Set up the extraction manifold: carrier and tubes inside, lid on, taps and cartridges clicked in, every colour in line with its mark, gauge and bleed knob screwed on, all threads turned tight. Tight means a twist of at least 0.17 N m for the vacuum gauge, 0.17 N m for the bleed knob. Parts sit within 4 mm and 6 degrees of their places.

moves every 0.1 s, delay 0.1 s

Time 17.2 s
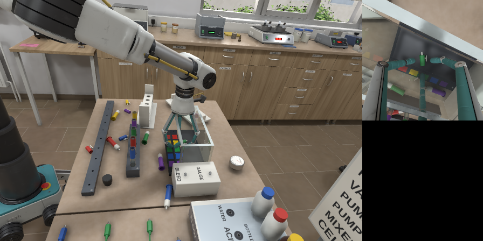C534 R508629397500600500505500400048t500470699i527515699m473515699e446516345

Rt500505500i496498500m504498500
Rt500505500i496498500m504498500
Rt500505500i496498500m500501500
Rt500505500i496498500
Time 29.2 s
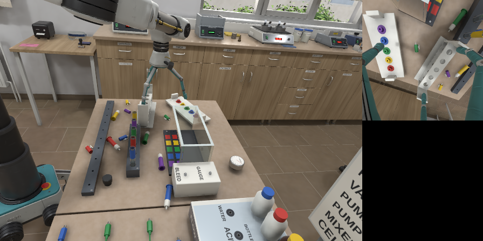C534 R484610448500600500400500497175t500386688i587556692m413555691e453512369

R498465501i528506487m472506487
R498464500i530506486m470506486
R498469501i532506484m468506484
R499480500i534507483m466507483
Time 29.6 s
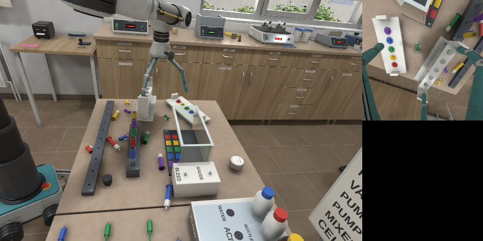C534 R484599449500600500400500497175t500386688i587556692m413556692e453507367

R499488500i536507481m464507481
Ri538507480m462508480
Ri540508478m460508478
Ri542508476m458508477
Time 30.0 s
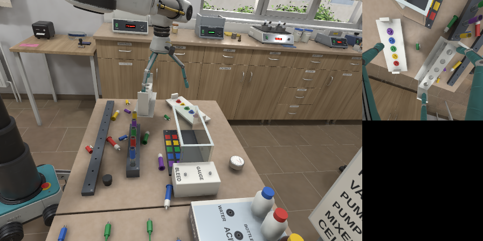C534 R484597448500600500400500497175t500386688i587556692m413556692e453506367

Ri544508474m456508475
Ri546509473m455508474
Ri547509472m454509472
R499493500i548509471m452509471
R499483499i549508470m451509470
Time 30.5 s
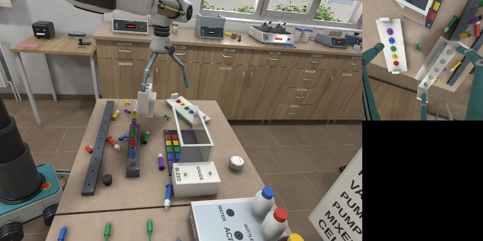C534 R484597448500600500400500497175t500386688i587556692m413556692e453506366

R501467497500499500500i551509469m450509469
R503452494500498500500i551508468m449509468
R510446487500497500500m449508468
R519449477i552507468e499479482
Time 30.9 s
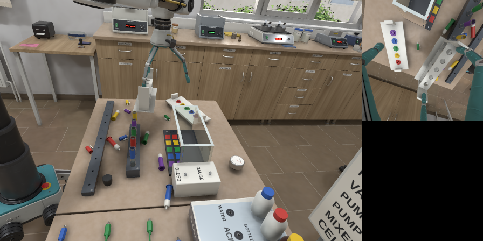C534 R485586447501600500400501495175t500386688i587555692m413555693e453501364

R528460466500497501500m448507468e498481479
R535473458i552508468
R539484453499497500500i552508468
R540491452m447508467
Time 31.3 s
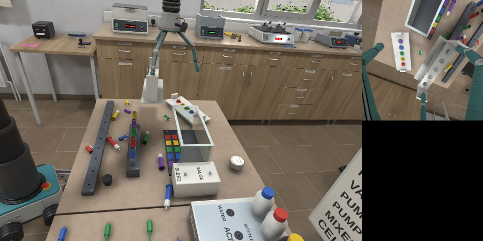C534 R495574436500600500400500492175t500386688i587553693m413553693e452496356

R541495452500498500500i553508467m447508467
R541497451500498500500m447508467
R541498450
R541498450500498499500
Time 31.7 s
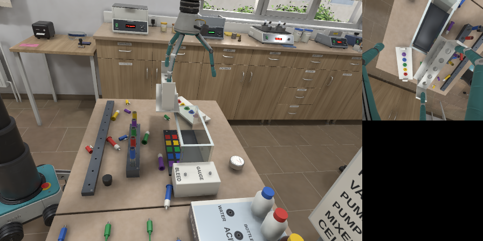C534 R507573422500600500401500490175t500386688i587551693m413551693e451496352

R541497451499498499500
R541497451499497499500m446509467
R536501456
R528507465500497499500
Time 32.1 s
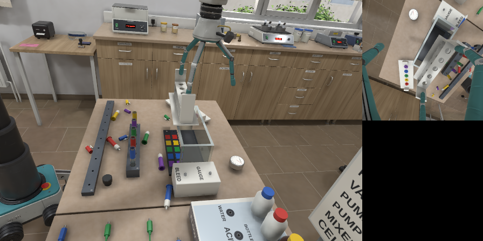C534 R523573403500600500401500487175t500386688i587551693m413550693e451496350

R518510477
R508511488
R502508496
R499504500
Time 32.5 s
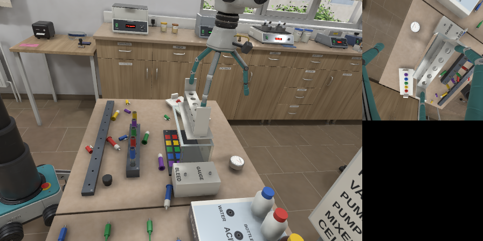C534 R530577395500600500401500485175t500386688i587550693m414549694e451498350

hold
hold
hold
R497498500m446511466
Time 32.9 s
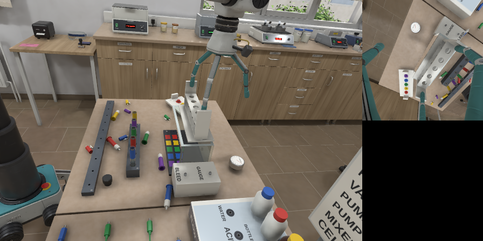C534 R530578395501600500401501485175t500386688i587550693m414549694e451498350

R495499501499500502500
R494499501499499504500
R494501501499499504500
R495503501
R496504500
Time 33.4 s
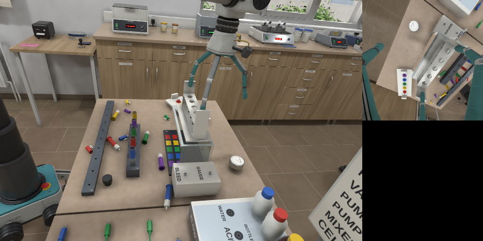C534 R529579395497600499401497484175t500386688i587550693m414549694e451498353

R497505499
R498505500m447511466
R498505500
R498505501
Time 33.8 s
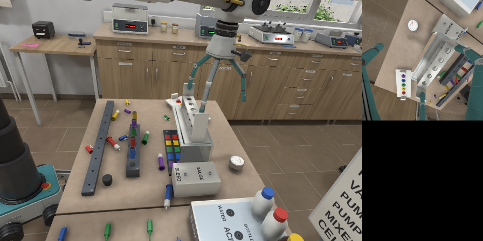C534 R529581395497600499401497484175t500386688i588550693m414549694e451500353

R497505500
R497503500
hold
hold
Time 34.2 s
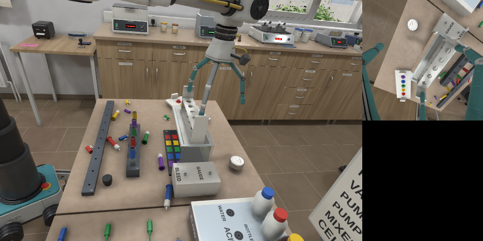C534 R529583395497600499401497484175t500386688i588550693m414549694e451500353

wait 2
Ri551512468m446512467
hold
R498501500
R498507500
R498517501
R498527501
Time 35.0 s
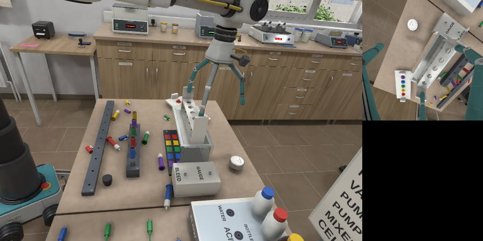C534 R529585395497600499401497484175t500386688i588550693m414549694e451502353

R498534501
R497537500
R497538500m446512467
R498537499i551512468
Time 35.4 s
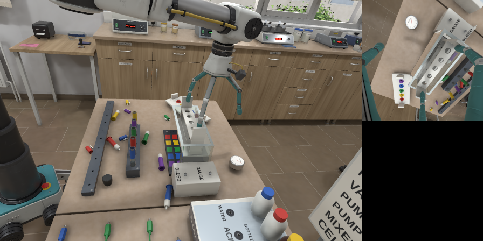C534 R529597395497600499401497484175t500386688i588550693m414549694e451507356

R498532500
R498523500m447512467
R498513500
R497507500500500500500
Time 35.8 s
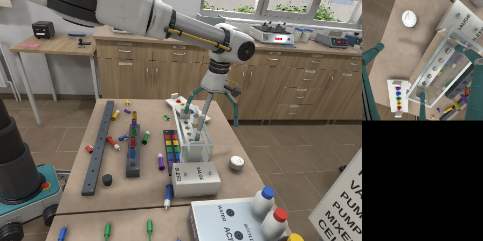C534 R529608395497600499401497484175t500386688i587550693m414550694e451512359

R497503500i551513468
hold
hold
Rt500503502i535509482m464508482
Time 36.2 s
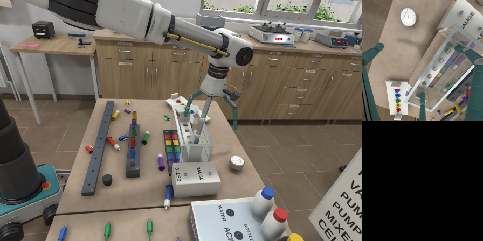C534 R529609395497600499401497484175t500386688i587550693m414550693e451513360

Rt500508506i512504497m487504497
Rt500512508i503501502m496501502
Rt500512508i500499504m499500504
Rt500510506i496497505m503498504
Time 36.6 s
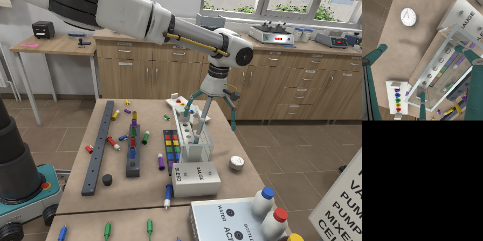C534 R529609395496600499401496484175t500396695i588551695m413551696e451513360

Rt500510504i490494504m511493504
Rt500529507i464480509m537479509
Rt500540508i450471508m550471508
Rt500492498i510506498m489506497
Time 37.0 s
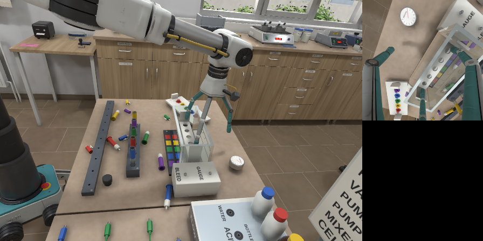C534 R528610395497600499401496484138t500421703i564537704m437536705e451513360

hold
hold
Rt500493498
R498497500i502501499
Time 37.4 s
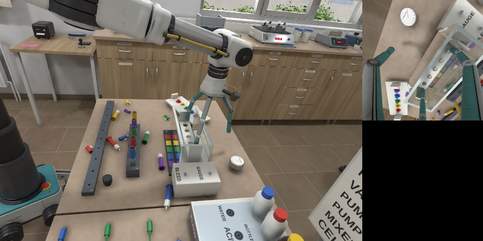C534 R528610395497600499401497484175t500405700i582548700m418547700e451513360

R498489500
R498478500t500502500i498499500m502499500
R497463500500499500500t500508500i493496500m507496500
R495453500500498500500t500512500i490494500m510494500
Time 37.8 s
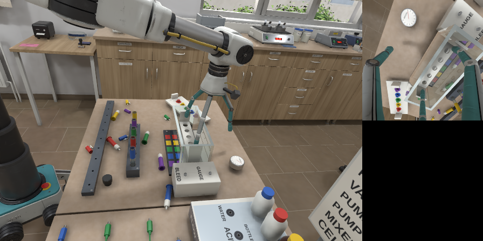C534 R529606395497600499401497484175t500405700i582547700m419547700e451510358

R493455499500497500500t500512500i491495500m510494500
R490463497500495500500t500511500i491495500m510494500
R485475495500494500500t500511500i491495500m510494500
R481483494501494500500t500511500i491495500m510494500e495490478
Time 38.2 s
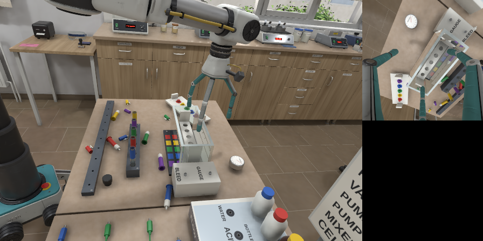C534 R527592394497600499402497480145t500421700i569540700m432539700e450504351

R477489493501494500500t500511500i491495500m510494500
R475492492500494500500t500511500i491495500m510494500
R474494492500494500500t500511500i491495500m510494500
R474495492500495500500t500511500i491494500m510494500
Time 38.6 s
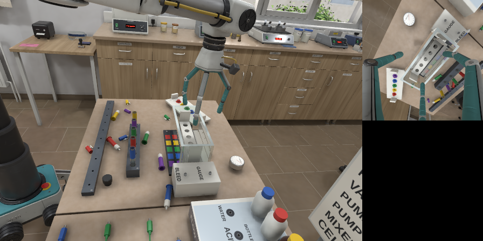C534 R520589392498600499404498473116t500436700i557533700m445531700e447501342

R474496491500495500500t500511500i491494500m510494500
R474497491500495500500t500511500i491494500m510494500
R474497491501495500500t500512500i490495500m510494500
R474498492501495500500t500512500i490495500m511494500
